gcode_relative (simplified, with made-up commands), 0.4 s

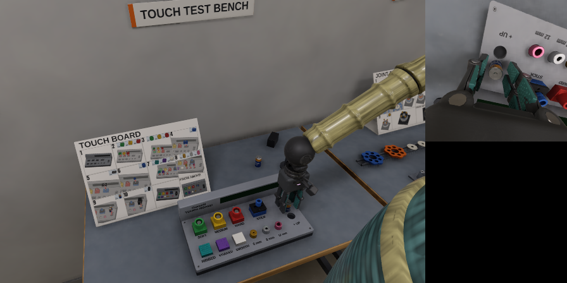R 561 -133 67, 1 -1 -100, -4 100 -1, 41. Base. Camera 52 279 799, 76 -22 -61, -29 -96 -1

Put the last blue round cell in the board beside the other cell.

G91 G1 X17.2 Y-0.8 Z55.4
